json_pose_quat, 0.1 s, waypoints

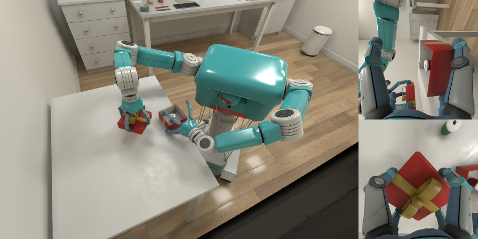R 492 -375 835, 0 -1 -100, -4 100 -1, 104, tips 0 -60 124, 59 0 123, 0 58 123, -58 0 123. L 391 -225 809, -56 -81 -14, -53 49 -70, 126, tips 0 83 117, 85 0 116, 0 -83 117, -80 0 120. Camera 903 -53 1432, -62 -19 -77, -35 94 5
{"right": {"position": [0.492, -0.375, 0.835], "rotation": [0.003, 0.019, -1.000, 0.007], "gripper": 0.104, "thumb": [0.000, -0.060, 0.124], "index": [0.059, 0.000, 0.123], "middle": [0.000, 0.058, 0.123], "ring": [-0.058, 0.000, 0.123]}, "left": {"position": [0.391, -0.225, 0.809], "rotation": [0.422, 0.070, -0.752, 0.502], "gripper": 0.126, "thumb": [0.000, 0.083, 0.117], "index": [0.085, 0.000, 0.116], "middle": [0.000, -0.083, 0.117], "ring": [-0.080, 0.000, 0.120]}}

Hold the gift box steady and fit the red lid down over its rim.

{"right": {"position": [0.448, -0.389, 0.835], "rotation": [0.008, 0.136, -0.991, 0.008], "gripper": 0.090, "thumb": [0.000, -0.048, 0.125], "index": [0.039, 0.000, 0.124], "middle": [0.000, 0.039, 0.124], "ring": [-0.038, 0.000, 0.124]}, "left": {"rotation": [0.422, 0.074, -0.751, 0.502], "thumb": [0.001, 0.082, 0.118], "ring": [-0.078, 0.000, 0.121]}}
